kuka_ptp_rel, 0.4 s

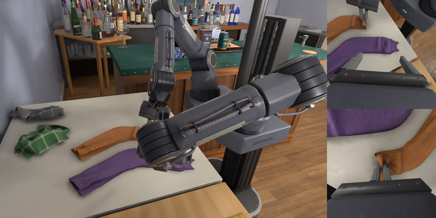R joints -27 52 14 99 -53 51 18, 434 31 802, 18 -11 -98, 83 -52 21, 7. L joints 38 49 38 71 -14 92 -122, 472 265 879, -38 -55 -74, -83 56 0, 110. Torso joints 443. Base. Camera 685 681 1301, -37 -79 -49, -91 40 4

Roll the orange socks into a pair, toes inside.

R: PTP_REL {A1 2.22, A2 -0.48, A3 1.72, A4 -0.80, A5 2.43, A6 0.76, A7 -3.20}
R: GRIP(7.7)
